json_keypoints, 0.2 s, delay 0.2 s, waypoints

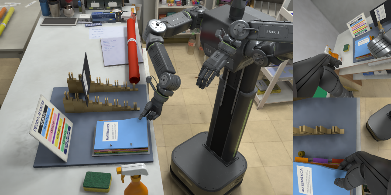R 629 55 71, 92 12 -38, -34 -28 -90, 16, tips 12 25 105, 20 55 105, 5 52 105, -8 35 49, -19 35 45. L 444 223 306, 0 0 -100, -100 0 0, 81, tips 13 10 103, 18 -89 104, 3 -90 105, -11 -90 102, -24 -88 86. Base. Camera 1166 801 990, -45 -60 -66, -80 59 1
{"right": {"points": [519.0, 40.7, 116.8, 635.0, 59.6, 86.8, 622.8, 49.5, 54.7], "thumb": [12.1, 25.2, 105.0], "index": [20.0, 54.8, 104.9], "middle": [4.9, 52.3, 104.7], "ring": [-8.1, 35.3, 49.2], "little": [-18.7, 34.5, 45.2]}, "left": {"points": [444.0, 223.3, 425.5, 393.5, 223.0, 305.6, 494.1, 223.2, 305.4], "thumb": [12.6, 10.3, 103.3], "index": [17.8, -89.0, 104.3], "middle": [3.4, -89.5, 105.2], "ring": [-10.6, -90.1, 102.1], "little": [-23.7, -87.9, 85.7]}, "base": [0.0, 0.0, 0.000]}

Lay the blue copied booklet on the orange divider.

{"right": {"points": [492.5, 37.1, 130.2, 608.5, 55.9, 100.0, 596.3, 45.9, 68.0], "thumb": [12.2, 24.8, 105.0], "index": [19.5, 53.8, 105.4], "middle": [5.9, 53.6, 105.8], "ring": [-8.2, 34.3, 54.3], "little": [-18.3, 33.8, 48.3]}, "left": {"points": [443.8, 223.4, 425.5, 393.4, 223.3, 305.5, 494.0, 223.4, 305.5]}, "base": [0.1, 0.0, 0.000]}
